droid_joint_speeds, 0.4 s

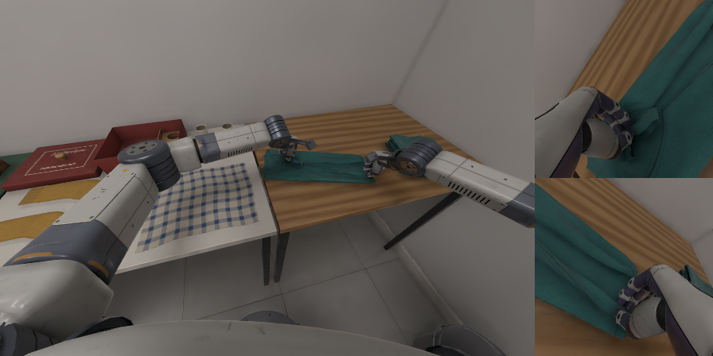R joints 72 64 -83 99 52 -52 48, 614 -343 24, 6 0 -100, 100 -1 6, 0, tips 16 43 121, 21 58 124, 4 58 124, -13 55 122, -27 57 109. L joints 78 13 -85 76 49 -60 48, 668 -45 36, 5 -2 -100, -93 37 -5, 0, tips 16 -44 122, 21 -57 125, 4 -55 124, -12 -53 122, -28 -55 110. Torso joints 625. Base. Head 4 48. Camera 129 5 515, 67 5 -74, 7 -100 0

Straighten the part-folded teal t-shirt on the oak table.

[-0.26, 0.07, 0.10, 0.11, -0.79, 0.35, 0.55, 0.80, -0.002, -0.057, 0.015, 0.002, 0.037, 0.008, 0.000, 0.031, 0.004, 0.000, 0.031, 0.000, 0.000, 0.019, 0.000, -0.13, 0.08, 0.01, 0.09, -0.53, 0.29, 0.28, 0.74, -0.005, 0.070, 0.014, 0.003, -0.047, 0.008, -0.001, -0.035, 0.005, 0.000, -0.032, 0.000, 0.000, -0.034, 0.000, 0.000, 0.000, 0.000, 0.000, 0.00, 0.00]
